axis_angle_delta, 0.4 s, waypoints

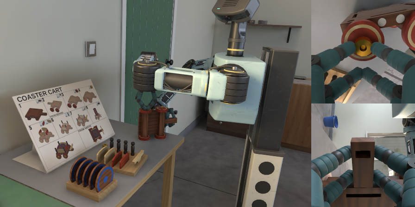R 308 -192 76, -51 86 0, 1 0 100, 19, tips 18 -18 130, 19 18 130, -19 18 130, -19 -18 130. L 411 -82 171, 0 0 -100, -94 -33 0, 16, tips 18 16 130, 19 -16 130, -19 -6 127, -19 5 127. Base. Camera 157 1051 533, 17 -94 -28, -98 -20 5

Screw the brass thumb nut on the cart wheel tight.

right position: 0.0 0.1 0.0; rotation: 0.42 -0.10 0.90 0.1; gripper: 0.4; thumb: 0.0 2.4 -1.2; index: 0.0 -3.8 -2.5; middle: 0.0 -3.9 -2.6; ring: 0.0 3.8 -2.5
left position: 1.7 -0.3 -0.1; rotation: 0.00 0.00 -1.00 58.0; gripper: 0.2; thumb: 0.0 -1.4 -0.5; index: 0.0 2.3 -1.0; middle: 0.0 1.3 -0.7; ring: 0.0 -1.3 -0.7
base: 0.0 0.0 0.0
